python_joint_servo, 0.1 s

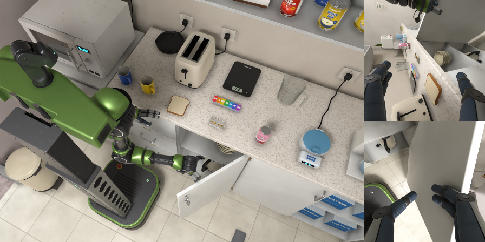R joints 75 -14 112 15 -111 36, 167 -520 906, -4 -37 -93, -33 -87 36, 29, tips 0 -24 146, 12 23 146, -12 22 147. L joints -57 -8 126 4 -92 -14, 306 -198 1094, 30 -86 -42, -9 41 -91, 126, tips 0 75 145, 12 -74 147, -12 -74 147. Torso joints 761. Camera -250 -678 2430, 41 22 -88, 45 -89 -1
right.servo_j([1.316, -0.252, 1.959, 0.263, -1.929, 0.634])
right.gripper.move(0.029)
right.move_thumb(0.000, -0.024, 0.146)
right.move_index(0.012, 0.023, 0.146)
right.move_middle(-0.012, 0.022, 0.147)
left.servo_j([-0.995, -0.144, 2.196, 0.076, -1.613, -0.251])
left.gripper.move(0.126)
left.move_thumb(0.000, 0.075, 0.145)
left.move_index(0.012, -0.074, 0.147)
left.move_middle(-0.012, -0.074, 0.147)
torso.move(0.761)

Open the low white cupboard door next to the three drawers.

right.servo_j([1.409, -0.188, 1.900, 0.191, -1.865, 0.649])
right.gripper.move(0.030)
right.move_thumb(0.000, -0.024, 0.145)
right.move_middle(-0.012, 0.023, 0.147)
